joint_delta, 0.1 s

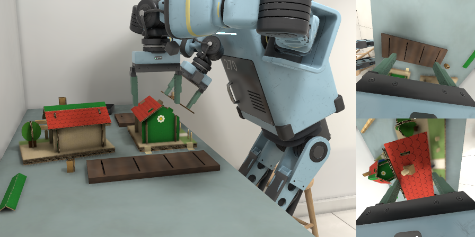R joints 123 3 -107 141 60 -99 49, 313 -21 128, 58 0 -82, -82 0 -58, 82. L joints 129 56 -100 113 99 -89 -33, 456 273 187, -1 0 -100, 100 1 -1, 96. Torso joints 430. Base. Camera 654 1144 361, -27 -93 -24, -96 28 1

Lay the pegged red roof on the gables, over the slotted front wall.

R495489475494479510513498 L501500500501500500501500 B500500500
